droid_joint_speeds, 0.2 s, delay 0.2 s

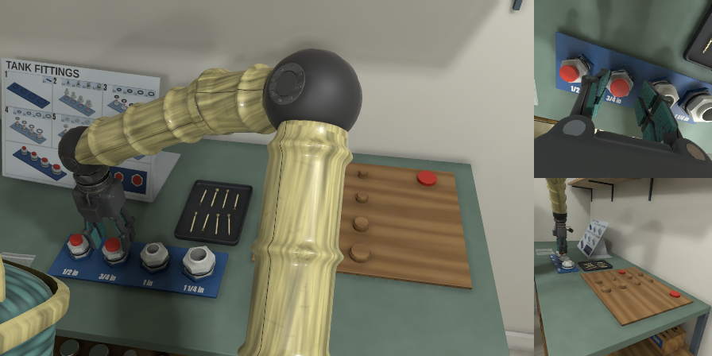R joints 132 6 57 106 -50 -59 77, 601 163 79, 0 0 -100, -1 -100 0, 52. Torso joints 506. Base. Camera -39 -262 869, 73 11 -67, 14 -99 -1

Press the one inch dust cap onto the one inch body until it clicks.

[-0.03, 0.30, -0.13, -0.05, -0.08, -0.11, -0.30, 0.53, -0.001, 0.000, 0.000, 0.00]
